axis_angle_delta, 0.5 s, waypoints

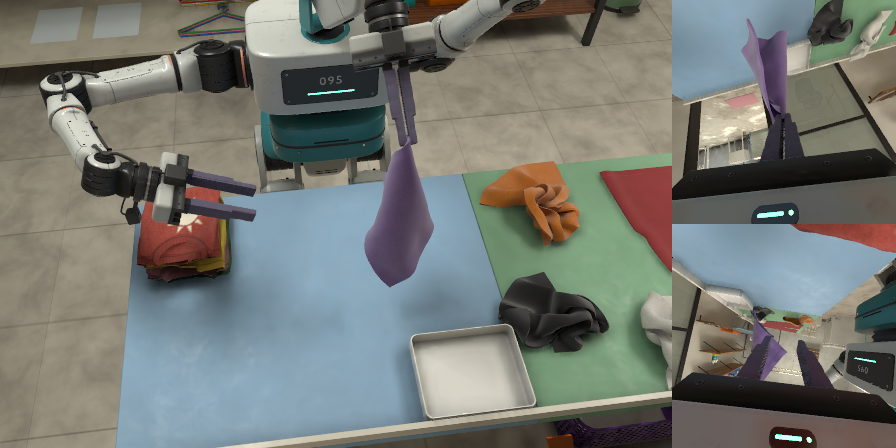R 423 -188 215, 6 93 -37, -100 6 -2, 49. L 487 82 408, 75 7 -65, 2 99 14, 4. Base. Camera 1165 -114 1115, -60 7 -80, 13 99 -1

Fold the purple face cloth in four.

left position: 0.0 0.0 0.0; gripper: 0.6
base: 0.0 0.0 0.0
